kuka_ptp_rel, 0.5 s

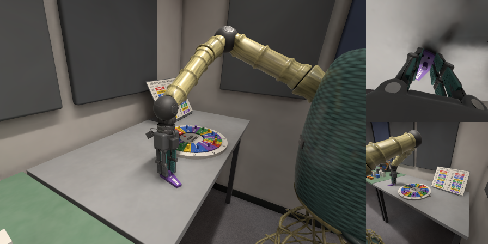R joints 117 10 54 106 -63 -53 96, 625 127 22, -7 7 -99, -32 -95 -5, 28. Torso joints 560. Camera 353 644 417, 36 -87 -33, -92 -40 5

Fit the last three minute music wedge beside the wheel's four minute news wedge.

PTP_REL {A1 -0.03, A2 -0.04, A3 -0.05, A4 -0.02, A5 0.01, A6 0.02, A7 -0.03}
GRIP(0.0)
